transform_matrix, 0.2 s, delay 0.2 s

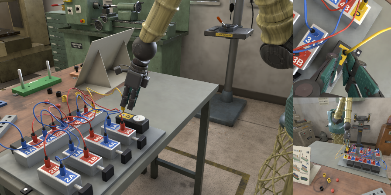R 535 -562 117, 16 -25 -95, -82 -58 1, 14. Camera 1036 171 548, -57 -71 -42, -77 63 -1
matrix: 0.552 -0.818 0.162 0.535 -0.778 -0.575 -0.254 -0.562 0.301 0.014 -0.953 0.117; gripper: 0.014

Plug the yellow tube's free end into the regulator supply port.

matrix: 0.552 -0.818 0.163 0.535 -0.777 -0.575 -0.254 -0.565 0.301 0.014 -0.953 0.116; gripper: 0.000
